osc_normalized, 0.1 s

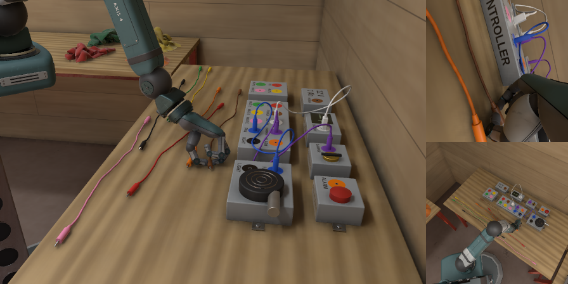R 347 -508 -2, -20 -41 -89, 87 -49 2, 0, tips 18 36 105, 18 59 106, 6 43 68. Base. Camera -119 -1151 481, 53 71 -46, 81 -59 0

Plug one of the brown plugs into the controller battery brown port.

[0.002, -0.005, 0.005, -0.107, 0.047, 0.085, 1.00, 0.000, 0.000, 0.000, 0.000, 0.000, 0.000, 0.000, 0.000, -0.006, 0.000, 0.000, 0.000]
